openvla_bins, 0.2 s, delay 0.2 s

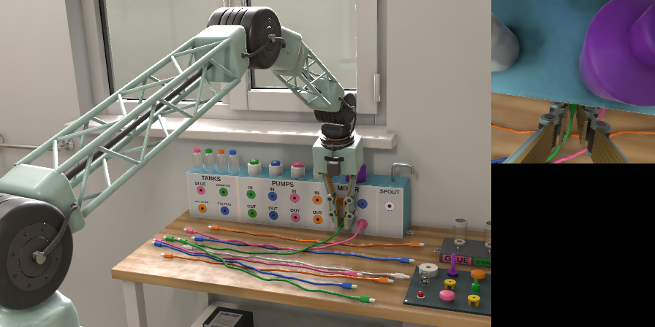R 270 157 1854, 12 89 44, 92 6 -38, 16. Camera 761, -6 -95 -29

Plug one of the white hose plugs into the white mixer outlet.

128 126 127 128 128 128 34
